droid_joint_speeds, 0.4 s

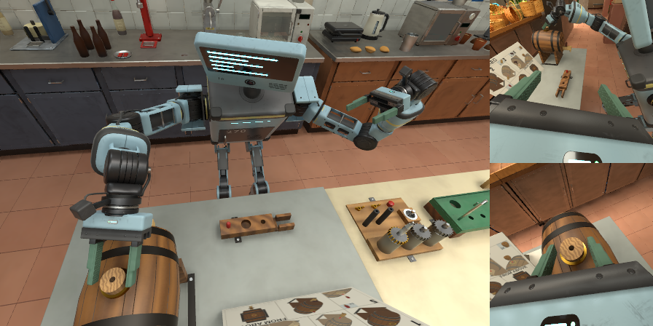R joints 146 38 -89 59 -112 66 35, 784 -389 320, 78 -16 -60, -21 -98 0, 59. L joints 100 51 4 102 -55 98 -28, 419 304 401, 19 -93 -32, -96 -11 -25, 110. Torso joints 278. Base. Camera 959 -191 793, -67 15 -72, 17 98 5

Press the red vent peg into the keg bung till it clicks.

[0.09, 0.01, 0.03, 0.04, 0.02, 0.12, -0.01, 0.46, 0.00, 0.00, 0.00, 0.00, 0.00, 0.00, 0.00, 0.00, 0.000, 0.000, 0.000, 0.000]
